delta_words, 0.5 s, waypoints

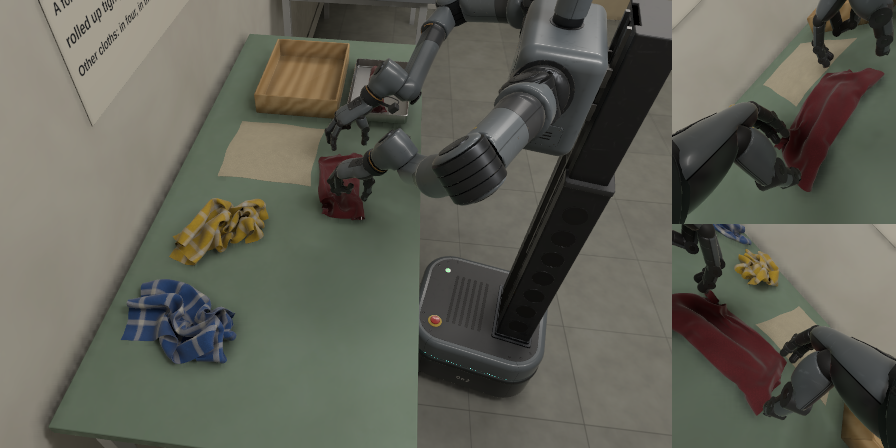R 43 889 1146, -1 100 0, -99 -1 -16, 72, tips 17 2 124, 28 91 125, 6 91 125, -13 40 66. L 48 888 937, -1 100 1, 91 1 -41, 50, tips 17 -13 123, 27 -80 125, 6 -80 125, -13 -40 67. Base. Camera 963, 1 73 68, 100 -1 0

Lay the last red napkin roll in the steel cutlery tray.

R right 3 down 27 near 17 cw 2 close 1t500500500i500500500m500500500r500501500 L right 6 down 30 away 9 ccw 23 open 5t500502500i500498500m500498500r500500500 B500500500
